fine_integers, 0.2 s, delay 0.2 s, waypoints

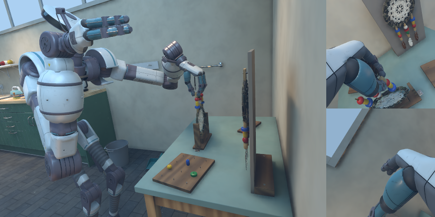R 739 -226 596, 73 68 3, 68 -72 -9, 119, tips 21 -14 152, 30 130 154, 6 130 155. L 697 256 297, 1 0 -100, -100 -8 -1, 4, tips 21 -45 153, 30 -74 155, 6 -65 154. Base. Camera 1161 -660 501, -58 77 -25, 81 57 -13
73939,-22601,59586,-17530,-6068,-17457,11900,2129,-1361,15190,2995,12963,15359,574,13029,15450,69707,25564,29738,-22991,21320,-199,412,2132,-4519,15299,2995,-7431,15476,605,-6513,15353,0,0,0

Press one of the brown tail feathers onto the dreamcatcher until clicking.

73929,-22569,59539,-17532,-6068,-17457,11900,2124,-1353,15192,2996,12954,15362,572,13022,15453,69543,25450,28738,-22986,21387,-5,0,2451,-5631,14943,2938,-6282,15074,605,-6363,15303,28,-21,-4
